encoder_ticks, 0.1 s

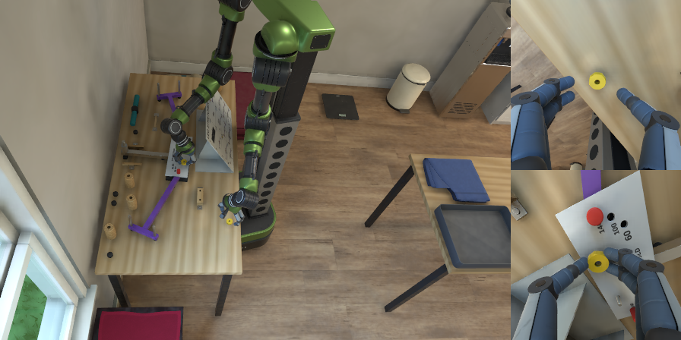R joints -37 2 76 37 -90 70, 334 45 866, 2 -2 -100, 79 -61 3, 19, tips 0 -17 144, 12 19 146, -12 19 146. L joints 68 -20 95 31 -96 55, 198 382 855, -4 4 -100, 59 -81 -5, 58, tips 0 38 145, 12 -37 147, -12 -37 147. Torso joints 831. Base. Camera 579 1161 2446, -29 -51 -81, -94 31 15
1630,2074,2908,2463,1023,2848,19,0,-17,144,12,19,146,-12,19,146,2823,1815,3130,2397,960,2678,58,0,38,145,12,-37,147,-12,-37,147,831,0,0,2048

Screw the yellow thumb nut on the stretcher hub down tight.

1630,2004,2986,2493,1268,3168,4,0,11,129,12,-5,136,-12,-6,135,2824,1815,3130,2396,961,2677,59,0,39,145,12,-37,147,-12,-37,147,832,0,0,2048
